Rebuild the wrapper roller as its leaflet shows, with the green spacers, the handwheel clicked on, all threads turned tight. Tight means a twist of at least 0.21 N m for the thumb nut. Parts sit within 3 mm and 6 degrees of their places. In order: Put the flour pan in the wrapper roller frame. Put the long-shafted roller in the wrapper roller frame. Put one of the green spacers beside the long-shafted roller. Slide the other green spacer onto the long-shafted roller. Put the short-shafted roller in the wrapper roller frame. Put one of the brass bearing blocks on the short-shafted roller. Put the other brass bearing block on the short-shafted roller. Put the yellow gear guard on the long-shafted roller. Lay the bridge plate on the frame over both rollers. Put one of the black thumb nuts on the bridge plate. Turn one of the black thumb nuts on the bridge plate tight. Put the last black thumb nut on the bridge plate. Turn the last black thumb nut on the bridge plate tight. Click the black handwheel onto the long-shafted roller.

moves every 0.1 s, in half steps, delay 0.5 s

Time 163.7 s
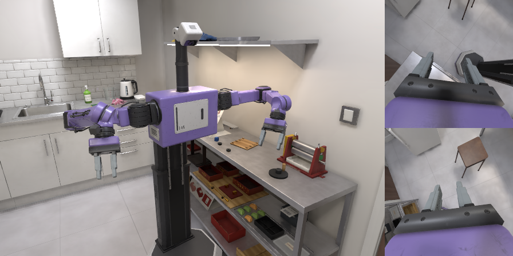C519 R433606425515582444403500475037e367583515 L588618512468582452417500556072e606578620

B500500561
B500500564
B500500567
B500500570
L501500502 B500500572
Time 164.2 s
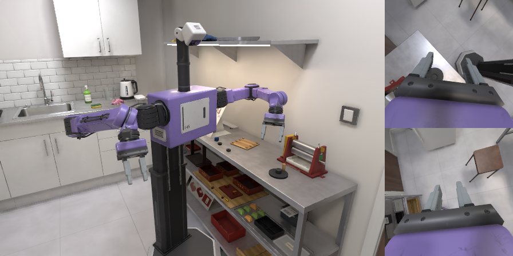C519 R461606419525582448410500457037e379583495 L597618534478582447408500539072e594578643

B500500574
B500500576
B500500579
B500500580
B500500582
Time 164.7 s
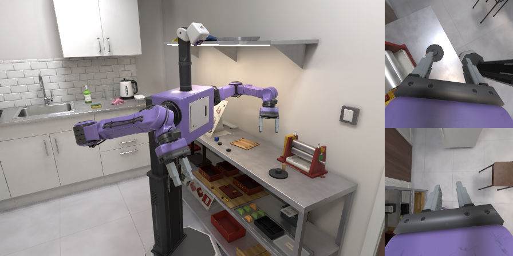C519 R499606419537582456423500436037e399583472 L601618564492582443401500515072e572578668

L498500500 B500500583
R502500500 B500500585
B500500586
B500500587
B500500588
